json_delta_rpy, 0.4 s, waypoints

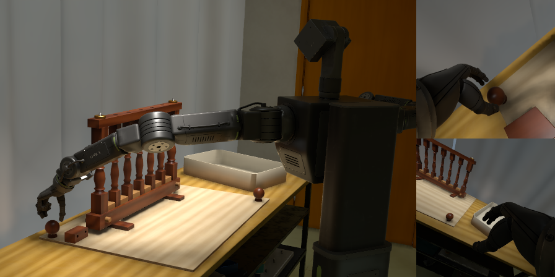R 493 -359 274, -1 40 -92, 78 58 25, 50, tips 12 8 105, 20 70 105, 5 70 105, -8 34 55, -18 33 50. L 415 744 76, 0 0 -100, -77 -64 0, 53, tips 12 -7 104, 20 -72 105, 5 -72 105, -8 -34 55, -18 -33 50. Base. Camera -1270 1051 658, 88 -44 -19, -44 -90 4

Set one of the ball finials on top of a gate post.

{"right": {"position": {"x": 0.5, "y": 0.1, "z": -0.2}, "rotation": {"roll": 0.0, "pitch": 0.1, "yaw": 0.0}, "thumb": {"thumb_x": 0.0, "thumb_y": 0.1, "thumb_z": 0.0}, "index": {"index_x": 0.0, "index_y": 0.2, "index_z": 0.0}, "middle": {"middle_x": 0.0, "middle_y": 0.1, "middle_z": 0.0}, "ring": {"ring_x": 0.0, "ring_y": -0.3, "ring_z": -0.4}, "little": {"little_x": 0.4, "little_y": 0.3, "little_z": -0.6}}, "left": {"position": {"x": 1.6, "y": 0.4, "z": -31.5}, "rotation": {"roll": 0.1, "pitch": 0.0, "yaw": 0.0}, "thumb": {"thumb_x": 0.2, "thumb_y": -0.6, "thumb_z": 0.2}, "index": {"index_x": 0.0, "index_y": 0.4, "index_z": 0.0}, "middle": {"middle_x": 0.0, "middle_y": 0.4, "middle_z": 0.0}, "ring": {"ring_x": 0.0, "ring_y": 0.0, "ring_z": -0.8}, "little": {"little_x": 0.2, "little_y": 0.0, "little_z": 0.1}}, "base": {"forward": 0.1, "left": 0.0, "turn_left": 0.0}}
